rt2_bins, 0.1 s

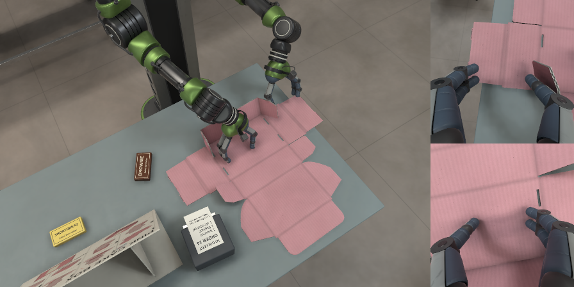R 567 -17 22, 35 -4 -93, -1 -100 4, 80, tips 0 -49 145, 12 48 147, -12 48 146. L 479 218 52, 48 8 -87, 10 -99 -4, 80, tips 0 49 146, 12 -48 146, -12 -48 146. Base. Camera 1001 -290 1004, -44 19 -87, 47 88 -4

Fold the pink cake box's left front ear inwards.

0 128 128 128 128 128 128 123 128 129 129 128 128 128 128 128 128 131 122 130 128 139 128 94 128 128 128 128 128 128 128 128 128 128 128 128
